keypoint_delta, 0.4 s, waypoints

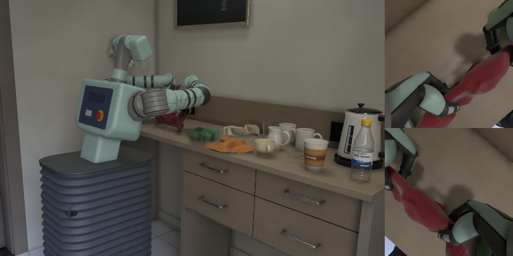R -73 341 1964, -65 64 -40, 47 76 44, 3, tips 13 27 105, 18 43 103, 5 42 107. L -163 341 2065, -44 64 -63, -47 -77 -44, 1, tips 12 -26 105, 20 -40 105, 3 -41 106. Base. Camera 1259, 0 20 98, 100 -2 0

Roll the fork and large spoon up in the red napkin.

R482498484503503502499496498t501515495i499496498m500491495 L483497483503503502499496498t501490498i498506498m501503499 B500500500
